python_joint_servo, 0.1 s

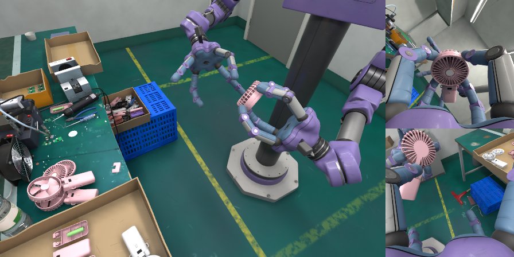R joints -12 37 120 94 -55 120, 551 -188 232, 59 71 -37, 17 -56 -81, 142, tips 0 -85 179, 146 0 158, 0 76 179, -145 0 159. L joints 20 -6 71 139 -107 137, 592 -49 293, 0 -94 35, 23 34 91, 71, tips 0 46 178, 46 0 178, 0 -45 178, -45 0 178. Camera 1046 67 649, -56 -38 -73, -58 82 2
right.servo_j([-0.203, 0.644, 2.101, 1.644, -0.954, 2.098])
right.gripper.move(0.142)
right.move_thumb(0.000, -0.085, 0.179)
right.move_index(0.146, 0.000, 0.158)
right.move_middle(0.000, 0.076, 0.179)
right.move_ring(-0.145, 0.000, 0.159)
left.servo_j([0.341, -0.107, 1.237, 2.424, -1.865, 2.390])
left.gripper.move(0.071)
left.move_thumb(0.000, 0.046, 0.178)
left.move_index(0.046, 0.000, 0.178)
left.move_middle(0.000, -0.045, 0.178)
left.move_ring(-0.045, 0.000, 0.178)

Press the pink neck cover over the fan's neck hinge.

right.servo_j([-0.085, 0.542, 2.043, 1.423, -1.120, 2.280])
right.gripper.move(0.124)
right.move_thumb(0.000, -0.077, 0.179)
right.move_middle(0.000, 0.064, 0.179)
right.move_ring(-0.146, 0.000, 0.158)
left.servo_j([0.341, -0.107, 1.236, 2.425, -1.865, 2.392])
left.gripper.move(0.056)
left.move_thumb(0.000, 0.008, 0.158)
left.move_index(-0.005, 0.002, 0.147)
left.move_middle(0.000, 0.005, 0.148)
left.move_ring(0.006, 0.000, 0.147)
